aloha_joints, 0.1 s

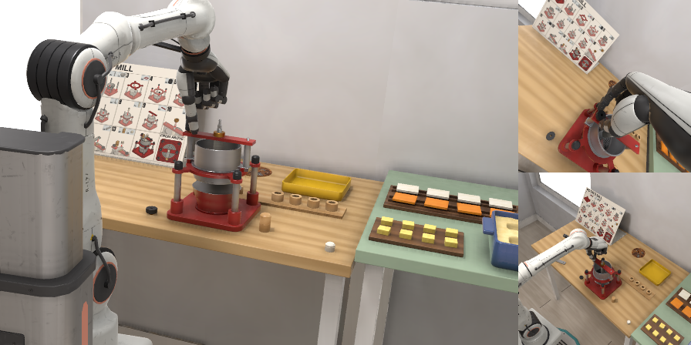R joints 13 -9 95 -10 68 -34, 572 -68 219, 0 -1 -100, 100 0 0, 5, tips 10 47 176, 32 84 178, 9 63 98, -14 58 89, -31 58 79. Torso joints 285. Base. Camera -944 -441 596, 95 13 -30, 16 -98 8
[0.226, -0.162, 1.657, -0.179, 1.192, -0.590, 0.04, 0.010, 0.047, 0.176, 0.032, 0.084, 0.178, 0.009, 0.063, 0.098, -0.014, 0.058, 0.089, -0.031, 0.058, 0.079, 0.285, 0.000, 0.000, 0.000]

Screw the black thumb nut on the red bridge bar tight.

[0.226, -0.162, 1.657, -0.180, 1.193, -0.589, 0.00, 0.022, 0.053, 0.174, 0.025, 0.078, 0.176, 0.009, 0.063, 0.098, -0.014, 0.058, 0.089, -0.031, 0.058, 0.079, 0.285, 0.000, 0.000, 0.000]
